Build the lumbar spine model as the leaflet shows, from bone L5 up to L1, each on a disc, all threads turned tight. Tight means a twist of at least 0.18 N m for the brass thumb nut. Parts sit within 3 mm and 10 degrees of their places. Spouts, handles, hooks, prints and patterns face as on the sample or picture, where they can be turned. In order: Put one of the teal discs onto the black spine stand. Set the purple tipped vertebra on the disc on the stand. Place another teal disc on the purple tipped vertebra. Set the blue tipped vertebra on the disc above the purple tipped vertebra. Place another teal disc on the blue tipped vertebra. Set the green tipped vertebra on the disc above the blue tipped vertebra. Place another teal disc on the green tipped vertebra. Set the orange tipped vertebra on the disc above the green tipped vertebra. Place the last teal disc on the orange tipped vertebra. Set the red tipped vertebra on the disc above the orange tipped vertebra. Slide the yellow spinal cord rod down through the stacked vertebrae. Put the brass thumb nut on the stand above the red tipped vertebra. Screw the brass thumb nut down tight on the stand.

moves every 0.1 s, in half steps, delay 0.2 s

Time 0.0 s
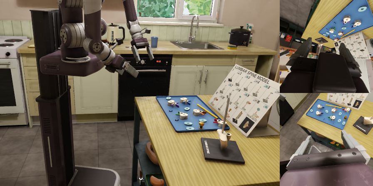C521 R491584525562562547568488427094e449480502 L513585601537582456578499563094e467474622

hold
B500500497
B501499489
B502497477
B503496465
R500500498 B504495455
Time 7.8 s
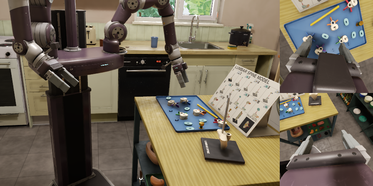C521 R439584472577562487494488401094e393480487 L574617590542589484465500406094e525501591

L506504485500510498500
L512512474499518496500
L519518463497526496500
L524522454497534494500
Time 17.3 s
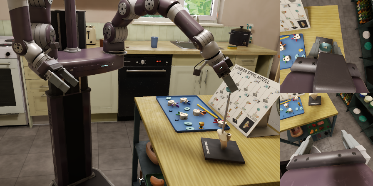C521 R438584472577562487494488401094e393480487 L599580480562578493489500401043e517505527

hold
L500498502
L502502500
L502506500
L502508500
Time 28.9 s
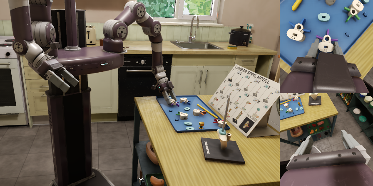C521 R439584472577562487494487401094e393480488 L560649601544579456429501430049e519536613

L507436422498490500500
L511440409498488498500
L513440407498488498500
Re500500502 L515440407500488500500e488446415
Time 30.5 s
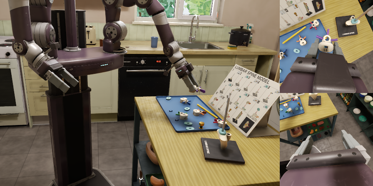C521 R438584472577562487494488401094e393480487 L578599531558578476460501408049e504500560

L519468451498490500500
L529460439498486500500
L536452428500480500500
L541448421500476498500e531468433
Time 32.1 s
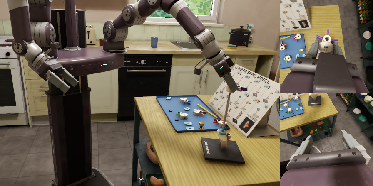C521 R439584472577562487494488401094e393480487 L600580480562578493489500401049e520501525

hold
hold
hold
hold
L499496504
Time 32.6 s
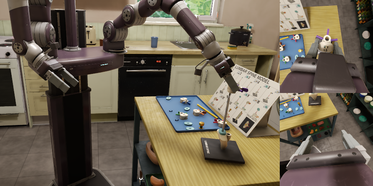C521 R438584472577562487494488401094e393480487 L600580480562578493488500401049e520501525

hold
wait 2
L498498502
L498500502
L496504503
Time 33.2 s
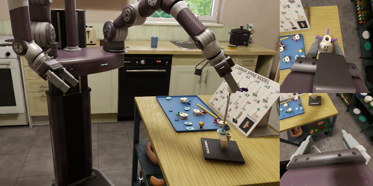C521 R438584472577562487494488401094e393480487 L600580480562578493488500401049e520501525

L496506503
L496508503
L498508502
L498508502
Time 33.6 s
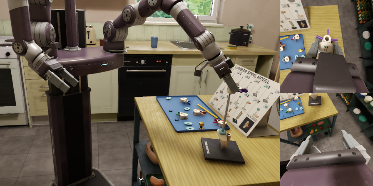C521 R438584472577562487494488401094e393480487 L600582480562578493488500401049e520501525

L498508502
L498512502
L500514502
L502512500
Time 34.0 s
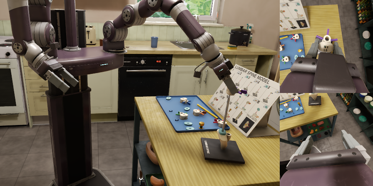C521 R438584472577562487494488401094e393480487 L600584480562578493488500401049e520502524

L500508502
L500510502
L500508502
L500508502
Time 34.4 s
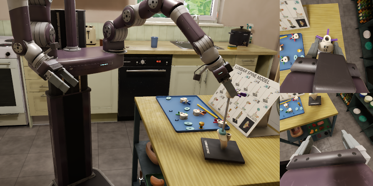C521 R438584472577562487494488401094e393480487 L600586480562578493489500401049e521504524

L500510502
L500510502
L500508502
L500508502
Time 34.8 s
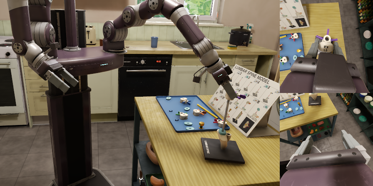C521 R438584472577562487494488401094e393480487 L600588480562578493489500401049e521505524

hold
hold
hold
L500510502
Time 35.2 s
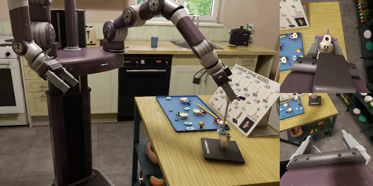C521 R438584472577562487494488401094e393480487 L600589480562578493488500401049e522506523

L500524502
L500544502
L500556500
L500568502
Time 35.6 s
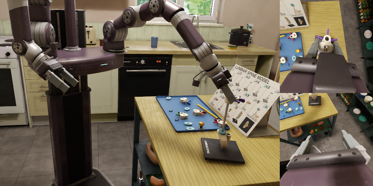C521 R438584472577562487494488401094e393480487 L600596480562578493489500401049e523509522

L500568502
L498568502
L498568502
L498570502
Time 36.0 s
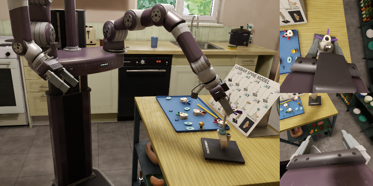C521 R438584472577562487494488401094e393480487 L600610480562578493489500401049e525519520

L498566502
L498554502
L498540502
L498524502
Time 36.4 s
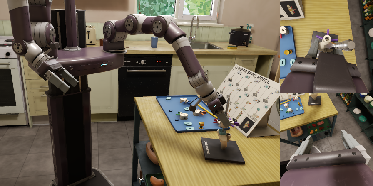C521 R438584472577562487494488401094e393480487 L600623480562578493489500401049e527530518

L498514502500500500516
hold
L498500500
hold
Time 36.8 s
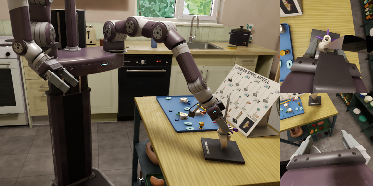C521 R438584472577562487494488401094e393480487 L600627480562578493489500401065e527534518

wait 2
L486492504
L475486506
L454474507
L441466513
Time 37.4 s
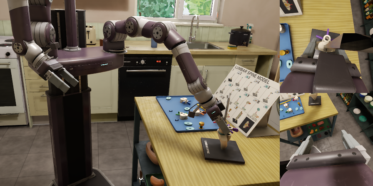C521 R439584472577562487494488401094e393480487 L598626480562578493488500401065e526531518

L444470532500504500500
L456484555500510500500
L474502583500516500500
L488514601500518502500
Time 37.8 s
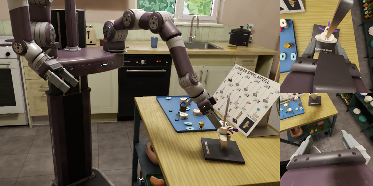C521 R438584472577562487494488401094e393480487 L588621484563577491486500401065e522520520

L494520610500520502500
L496518610502520500500
L494518610502518500500
L494518608500516502495
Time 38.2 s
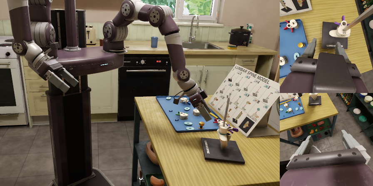C521 R439584472577562487494488401094e393480487 L586623504561577483473500404065e524518536

L496518608500516502500
L495518606500516500500
L493520606500516500500
L493518606502514500500
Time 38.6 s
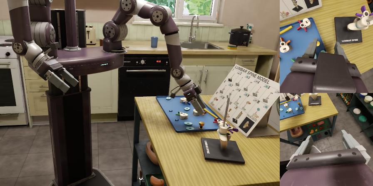C521 R438584472577562487494488401094e393480486 L585627527558578476462500408060e527519553

L496518608502512500500
L496518608500512500500
L495518606500512500500
L495516606502512500500
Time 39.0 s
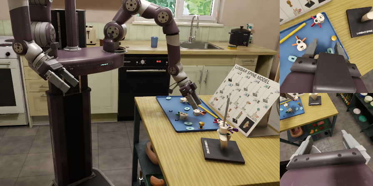C521 R438584472577562487494488401094e393480486 L584632552555578470452500412060e531521570

L496516608502510500500
L495518606500510500500
L496520594500508500500
L495522578502508500500
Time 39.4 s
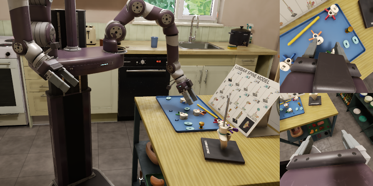C521 R439584472577562487494488401094e393480486 L584636572553578466446501416060e533525589

L497522547
L499522518
L498512502
hold
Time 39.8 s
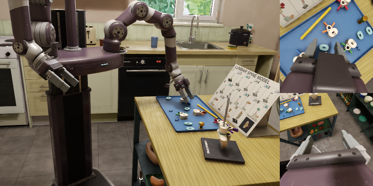C521 R439584472577562487494487401094e393480487 L583641586551578464441501419060e533531599

hold
hold
hold
hold
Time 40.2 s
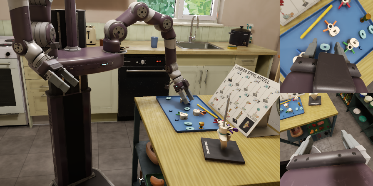C521 R439584472577562487494487401094e393480487 L583642586551578465442501419060e533531599

L500498498
L499498496
hold
L498498498
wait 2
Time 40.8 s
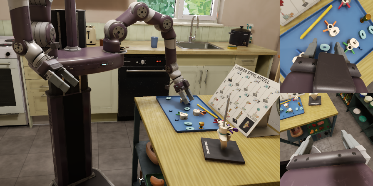C521 R439584472577562487494487401094e393480487 L583642586551578465442501419060e534531598

L498510498
L498524498
L498538498
L498546500
L498540500
L498526500
